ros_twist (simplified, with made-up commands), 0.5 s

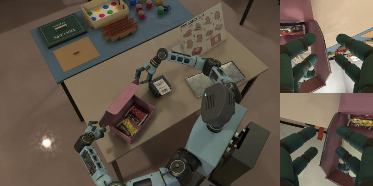R 592 -180 942, 28 68 -68, -96 20 -19, 28, tips 18 -22 131, 19 22 131, -19 23 131, -19 -22 131. L 591 225 943, 28 -67 -68, 96 21 19, 28, tips 18 22 131, 19 -22 131, -19 -22 131, -19 22 131. Base. Camera 43 522 2224, 33 -41 -85, -81 -59 -2

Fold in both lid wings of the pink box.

right_twist: {linear: {x: 0.001, y: 0.042, z: -0.008}, angular: {x: -0.01, y: -0.02, z: 0.00}}
right_gripper: {position: 0.028}
right_thumb: {thumb_x: 0.000, thumb_y: 0.000, thumb_z: 0.000}
right_index: {index_x: 0.000, index_y: 0.000, index_z: 0.000}
right_middle: {middle_x: 0.000, middle_y: 0.000, middle_z: 0.000}
right_ring: {ring_x: 0.000, ring_y: 0.000, ring_z: 0.000}
left_twist: {linear: {x: 0.001, y: -0.043, z: -0.007}, angular: {x: 0.01, y: -0.01, z: 0.00}}
left_gripper: {position: 0.028}
left_thumb: {thumb_x: 0.000, thumb_y: 0.000, thumb_z: 0.000}
left_index: {index_x: 0.000, index_y: 0.000, index_z: 0.000}
left_middle: {middle_x: 0.000, middle_y: 0.000, middle_z: 0.000}
left_ring: {ring_x: 0.000, ring_y: 0.000, ring_z: 0.000}
cmd_vel: {linear: {x: 0.000, y: 0.000}, angular: {z: 0.000}}
